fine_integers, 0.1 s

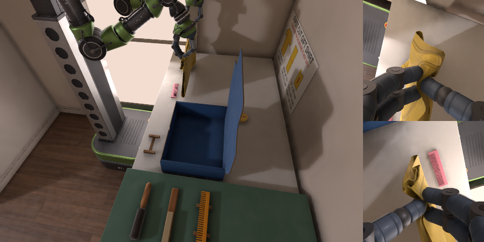R 473 -106 234, -6 0 -100, -98 18 6, 0, tips 0 -6 141, 12 7 144, -12 7 144. L 463 201 234, -7 0 -100, 97 25 -6, 0, tips 0 6 142, 12 -9 145, -12 -8 145. Base. Camera 625 -883 730, -14 63 -76, 98 19 -2
47329,-10562,23355,19765,-23755,-583,0,0,-610,14122,1152,722,14431,-1151,704,14420,46304,20091,23365,-18878,-24460,628,0,0,572,14151,1152,-885,14508,-1151,-794,14452,0,0,0

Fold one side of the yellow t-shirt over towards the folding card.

47609,-10615,23113,19825,-23829,-535,0,0,935,13275,1151,-739,13724,-1151,-681,13719,46691,20086,23099,-18915,-24514,578,0,0,-1091,13243,1152,712,13768,-1152,695,13738,-2,7,0
